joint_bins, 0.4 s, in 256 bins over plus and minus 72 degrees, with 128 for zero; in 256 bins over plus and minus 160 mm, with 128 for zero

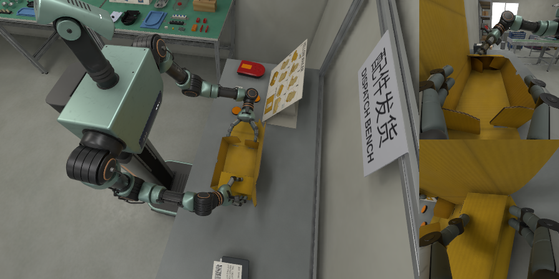R joints -11 -3 109 36 -61 75, 488 -102 98, 58 54 -61, 28 -84 -47, 66, tips 0 -42 145, 12 41 147, -12 41 146. L joints 11 18 66 99 -98 -14, 451 151 137, -3 -99 -12, -100 4 -2, 119, tips 0 69 146, 12 -67 146, -12 -67 147. Torso joints 800. Base. Camera 484 -371 1076, -18 44 -88, 97 22 -9

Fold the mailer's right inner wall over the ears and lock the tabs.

128 128 128 128 128 128 129 128 128 128 128 128 128 128 128 128 130 133 123 132 125 128 240 128 127 128 128 128 128 128 128 128 128 128 128 128
